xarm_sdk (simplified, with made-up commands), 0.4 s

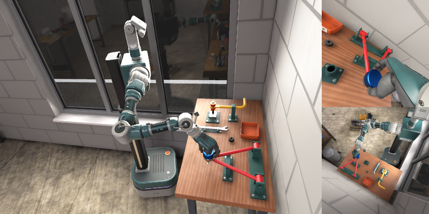R 406 -531 112, 0 0 -100, 90 -44 0, 51, tips 16 14 125, 24 79 126, 6 80 125, -10 43 56, -22 42 51. Base. Camera 287 -1335 1010, -8 81 -58, 99 0 -14
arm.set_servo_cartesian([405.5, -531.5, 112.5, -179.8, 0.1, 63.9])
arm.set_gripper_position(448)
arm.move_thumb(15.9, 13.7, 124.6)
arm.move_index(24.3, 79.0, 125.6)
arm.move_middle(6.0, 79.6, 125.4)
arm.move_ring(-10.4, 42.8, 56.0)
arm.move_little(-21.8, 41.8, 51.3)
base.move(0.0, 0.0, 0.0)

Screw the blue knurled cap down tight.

arm.set_servo_cartesian([405.7, -531.0, 111.2, -179.6, 0.5, 16.0])
arm.set_gripper_position(315)
arm.move_thumb(15.8, 27.7, 122.6)
arm.move_index(23.0, 70.0, 124.5)
arm.move_middle(6.2, 70.6, 123.4)
arm.move_ring(-10.6, 43.1, 55.8)
arm.move_little(-21.4, 41.8, 51.3)
base.move(-0.2, 0.0, 0.0)
